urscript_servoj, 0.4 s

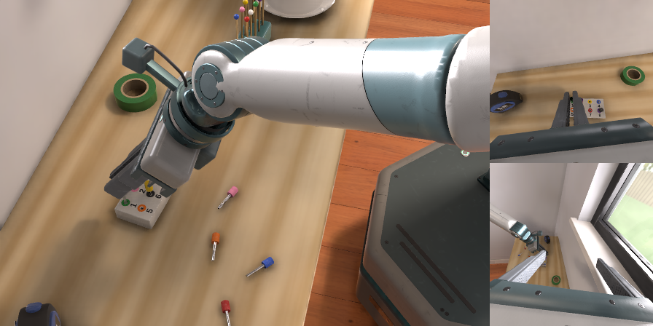R joints 54 71 -19 140 -109 77 30, 553 -316 431, 81 29 -51, 42 -89 16, 128. L joints 88 11 -116 77 -111 32 40, 764 -83 63, 43 -42 -80, -69 -72 0, 8. Torso joints 728. Camera 873 422 710, -31 -55 -78, -86 51 -2
servoj([0.9400, 1.2387, -0.3333, 2.4508, -1.9094, 1.3444, 0.5322]) # right
rq_move(0) # right
servoj([1.5431, 0.1861, -2.0223, 1.3478, -1.9308, 0.5541, 0.6916]) # left
rq_move(239) # left
set_torso([0.728])

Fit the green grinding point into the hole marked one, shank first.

servoj([1.5211, 0.1816, -2.0233, 1.3315, -1.9491, 0.5437, 0.6940]) # left
rq_move(255) # left
